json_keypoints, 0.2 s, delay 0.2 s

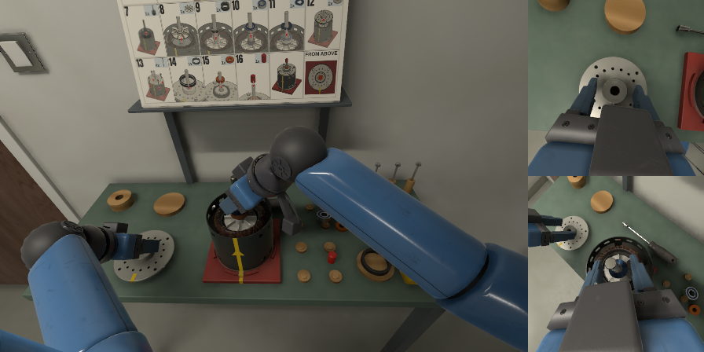R 471 196 957, 44 47 -76, 73 -69 0, 50. L 468 445 828, 57 -7 -82, -12 -99 0, 66. Base. Camera 105 140 1314, 77 -1 -64, -5 -100 -5
{"right": {"points": [418.1, 139.6, 1048.3, 446.2, 219.6, 956.5, 496.7, 171.7, 956.6]}, "left": {"points": [399.5, 453.0, 926.0, 462.8, 402.3, 827.8, 472.8, 487.4, 827.6]}, "base": [0.0, 0.0, 0.000]}

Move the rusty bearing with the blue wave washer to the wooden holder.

{"right": {"points": [418.3, 139.1, 1024.0, 446.3, 219.1, 932.2, 496.8, 171.1, 932.3]}, "left": {"points": [399.4, 453.0, 926.0, 462.7, 402.3, 827.8, 472.7, 487.3, 827.7]}, "base": [0.2, 0.1, 0.000]}
